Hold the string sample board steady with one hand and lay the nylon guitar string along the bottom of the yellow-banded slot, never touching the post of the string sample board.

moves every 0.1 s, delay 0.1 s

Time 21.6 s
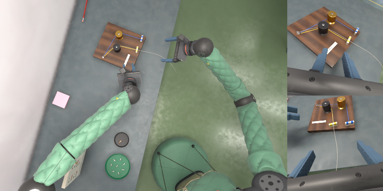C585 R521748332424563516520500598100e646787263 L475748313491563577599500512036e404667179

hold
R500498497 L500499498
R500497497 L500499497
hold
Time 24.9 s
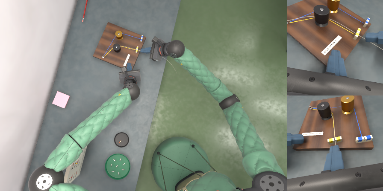C585 R492766338422560516520500598000e625791262 L474766319491563577599500512000e406680186

hold
hold
hold
hold
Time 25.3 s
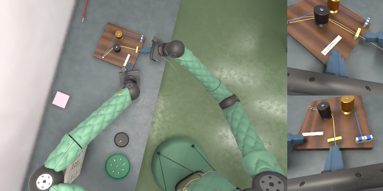C585 R492766338422560516520500598000e625791262 L474766319491563577599500512000e406680186

hold
hold
hold
hold
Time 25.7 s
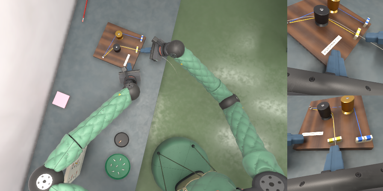C585 R492766338422560516520500598000e625791262 L474766319491563577599500512000e406680186

hold
hold
R500498499
R500497499
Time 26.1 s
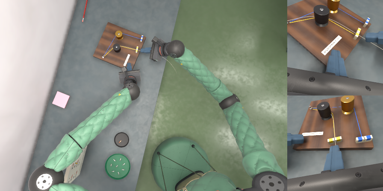C585 R492766338422560516520500598000e625791262 L474766319491563577599500512000e406680186

R500496499
R500496499 L499501498
R500495499 L499496498
R500493498e493499501 L500488498
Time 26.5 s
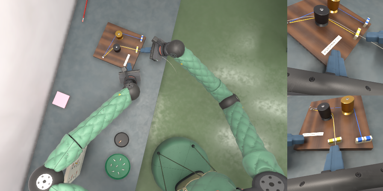C585 R492765338422560516520500598000e625791263 L474766319491563577599500512000e406680186

R501488498e492497502 L501477497
R503481498500500500540e493494505 L501470494500500500536
R507473497500500500540 L501466490
R512469496500500500540 L501467487
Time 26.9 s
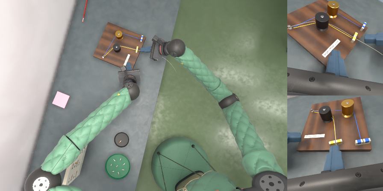C585 R493758337422561516520500598001e624789264 L474756317491563577599500512008e406672183

R518468496500500500540 L502472486
R523472495500500500527 L501480488
R522477495 L501489493
R518484496e506498502 L500495497
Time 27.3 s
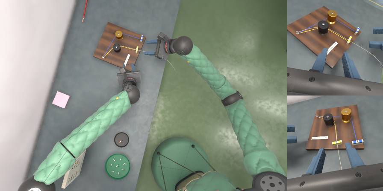C585 R502747335422560517520500598050e630785267 L475747312491563577599500512036e404666179

R510491497
hold
hold
hold
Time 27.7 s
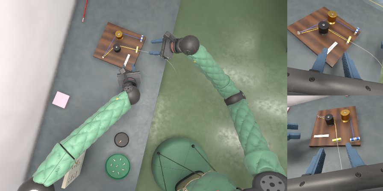C585 R504745335422560516520500598050e631785267 L475747312491563577599500512036e404666179

hold
hold
hold
hold
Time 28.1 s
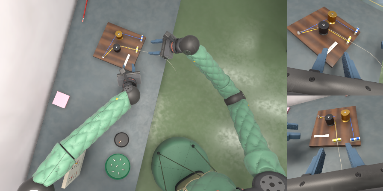C585 R504745335422560516520500598050e631785267 L475747312491563577599500512036e404666179

hold
hold
hold
